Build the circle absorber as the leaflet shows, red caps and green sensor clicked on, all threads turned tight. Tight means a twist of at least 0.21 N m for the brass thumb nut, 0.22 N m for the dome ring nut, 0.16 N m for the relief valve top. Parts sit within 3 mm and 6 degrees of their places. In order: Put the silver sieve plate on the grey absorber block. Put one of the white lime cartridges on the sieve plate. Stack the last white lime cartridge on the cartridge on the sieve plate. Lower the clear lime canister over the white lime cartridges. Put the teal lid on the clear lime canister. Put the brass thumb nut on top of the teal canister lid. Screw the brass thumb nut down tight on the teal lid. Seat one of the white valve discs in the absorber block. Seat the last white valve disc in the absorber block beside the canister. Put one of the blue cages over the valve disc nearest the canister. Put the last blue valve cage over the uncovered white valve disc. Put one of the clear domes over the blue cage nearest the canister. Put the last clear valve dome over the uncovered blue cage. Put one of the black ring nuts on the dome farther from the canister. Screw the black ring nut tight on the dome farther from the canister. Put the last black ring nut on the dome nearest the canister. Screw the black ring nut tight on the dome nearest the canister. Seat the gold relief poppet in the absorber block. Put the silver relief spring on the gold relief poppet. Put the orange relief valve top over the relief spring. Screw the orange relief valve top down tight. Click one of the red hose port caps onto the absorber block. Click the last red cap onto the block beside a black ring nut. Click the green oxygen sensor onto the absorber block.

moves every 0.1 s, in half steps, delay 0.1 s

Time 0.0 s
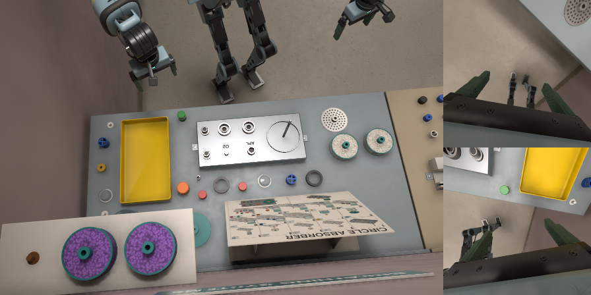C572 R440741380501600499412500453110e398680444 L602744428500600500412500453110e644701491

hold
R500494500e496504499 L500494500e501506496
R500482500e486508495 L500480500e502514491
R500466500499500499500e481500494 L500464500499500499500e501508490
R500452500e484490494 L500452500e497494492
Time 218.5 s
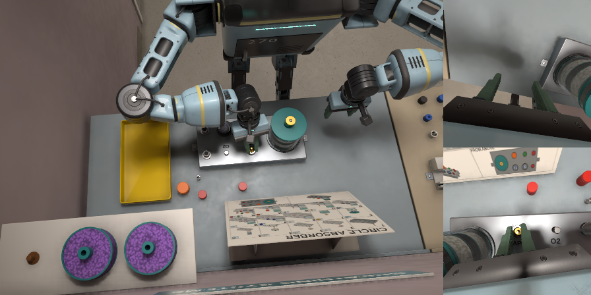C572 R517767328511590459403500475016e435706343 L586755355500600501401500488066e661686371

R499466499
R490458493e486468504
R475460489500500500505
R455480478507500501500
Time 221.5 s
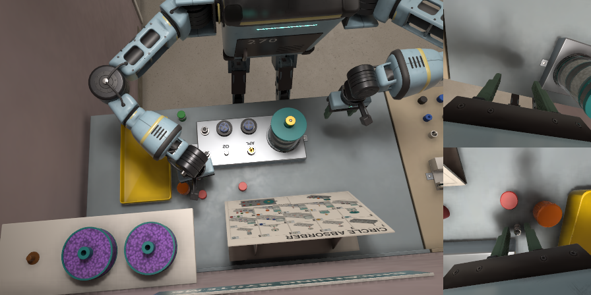C572 R472781308500600499403500475027e416706357 L586755355500600501401500488066e661686371

hold
hold
hold
hold
hold
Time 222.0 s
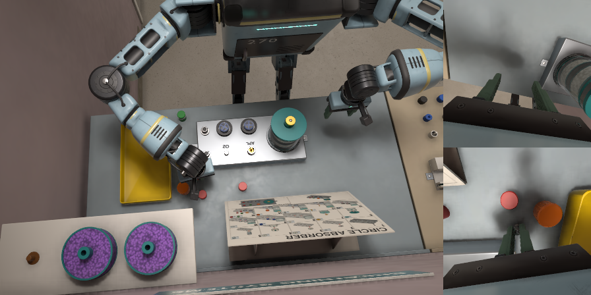C572 R472781308500600499403500475012e416706357 L586755355500600501401500488066e661686371

R501484501
R507466504
R523452510e501474496
R539448519
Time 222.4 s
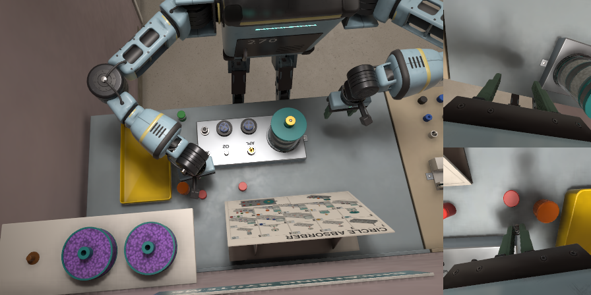C572 R473776308501600499403500475012e415704357 L586755355500600501401500488066e661686371

R558448528
R571452534
R580458537
R581464538e541482467
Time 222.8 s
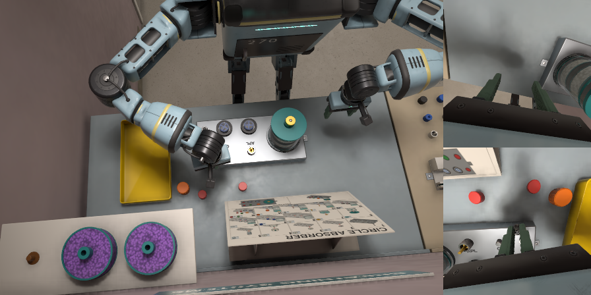C572 R487765315500600499403500475012e419699353 L586754355500600501401500488066e661687371

R581466538e546480466
R581466538e552482466
R579470538e553484467
R574480537
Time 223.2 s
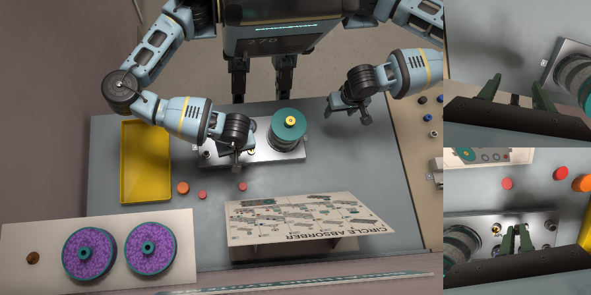C572 R505757323500600499403500475012e429695346 L586754355500600501401500489066e661686371

R561494528 L500500500
R544508520
R522518512
R507520504
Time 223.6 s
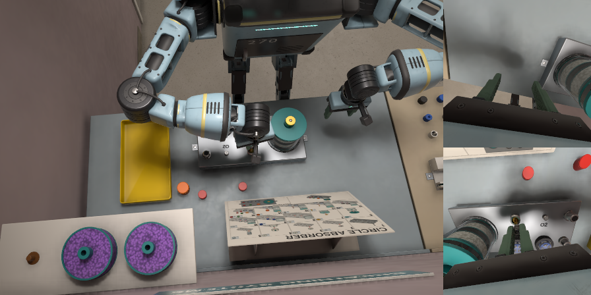C572 R517757329500600500403500475012e440695340 L586755355500600501401500488066e661687371

R503516500
R500508500
hold
hold
